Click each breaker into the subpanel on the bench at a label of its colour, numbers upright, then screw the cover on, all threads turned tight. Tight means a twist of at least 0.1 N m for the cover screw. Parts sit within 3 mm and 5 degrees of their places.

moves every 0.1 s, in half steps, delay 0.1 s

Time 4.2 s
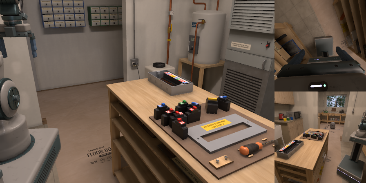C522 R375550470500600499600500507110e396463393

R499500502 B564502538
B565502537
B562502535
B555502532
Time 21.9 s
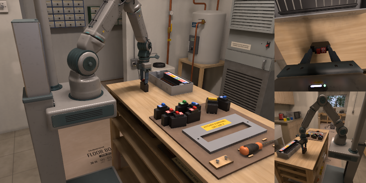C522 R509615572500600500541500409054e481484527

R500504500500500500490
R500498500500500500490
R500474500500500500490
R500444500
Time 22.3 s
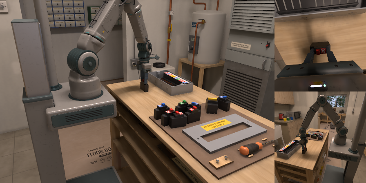C522 R509615571500600500541500409041e481485528

R500410500
R504396505500504500500
R519412528500530500500
R537442557500558500500
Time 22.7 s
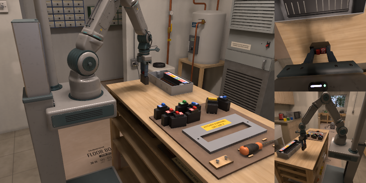C522 R510597572500600500538500408041e474477520

R556474585499584502500
R565492597501600503500
R569502602502606501500
R569502602501606498500
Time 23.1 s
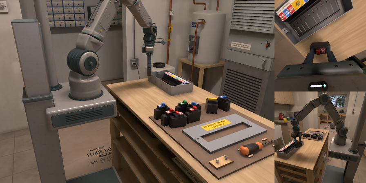C522 R521592589499600500478499402041e477486534

R569502602501606498500e527578579
R565502597501602498500
R557502579503584499500
R541500559503562499500
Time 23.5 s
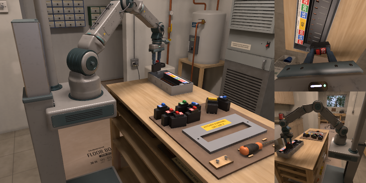C522 R532593608500600499424499435041e481498546

R522498530501536498500
hold
R502500501
hold
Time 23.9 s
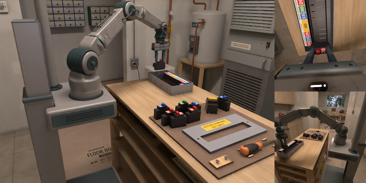C522 R538593616500600500408500460041e483507552

hold
R497524501
R495548502
R495566502
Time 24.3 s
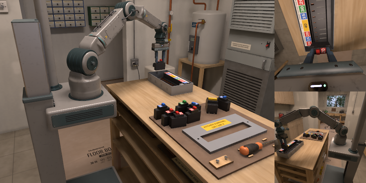C522 R538594616501600500408500460041e483507552

R497566501
R498558499
R500546500
R500538500
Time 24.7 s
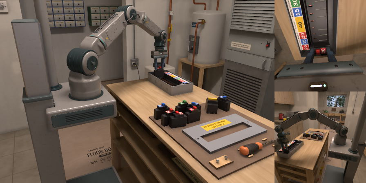C522 R537608616500600500408500460041e484512555

R500534500
R500532500
R498536499
R498538499
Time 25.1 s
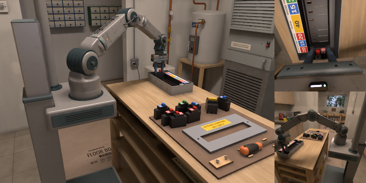C522 R537613616501600500408500460041e485516557

R498536499
R498518499
R499502497
R499498497
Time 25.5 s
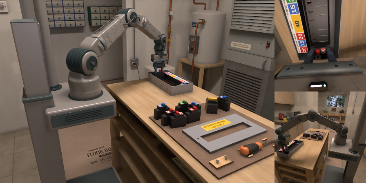C522 R537613616501600500408501460041e485516556

hold
hold
R498496499
R498494499
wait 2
R498496499502500501515
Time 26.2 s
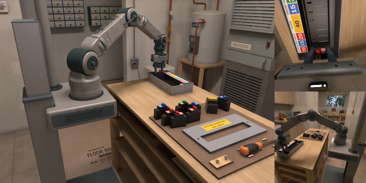C522 R537613616501600500408501460041e485515556

R500498500
R500502500499500502500
R501500498
R502474496
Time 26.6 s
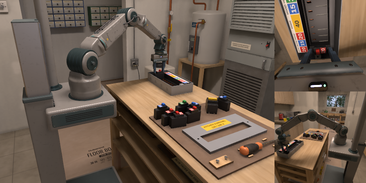C522 R537613617500600500408500460056e485515556

R503446486
R512448445500498500500
R520470401500496500500
R528488370500496500500
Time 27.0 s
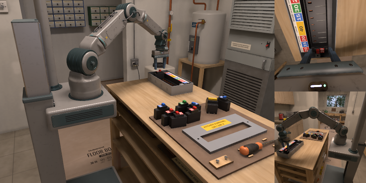C522 R539604607500600500409500459056e485505549

R529496361500496500500
R529500356500496500500
R529502356500496500500
R530500354500496500500
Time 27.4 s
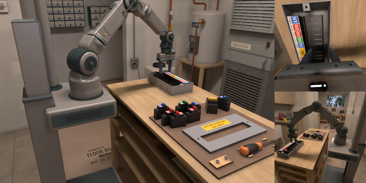C522 R545603582500600501410500456056e487496539

R529502356497496501500
R529502356497496501500
R529502356500496500500
R529500356500496500500e519480424
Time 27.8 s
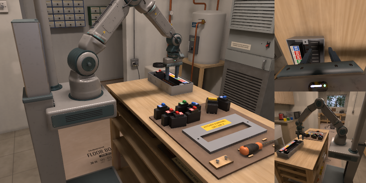C522 R551604552500600500411500454056e490489525

R530500354500496500500
R531500357499496502500
R529500356497496501500
R529500356498496499500
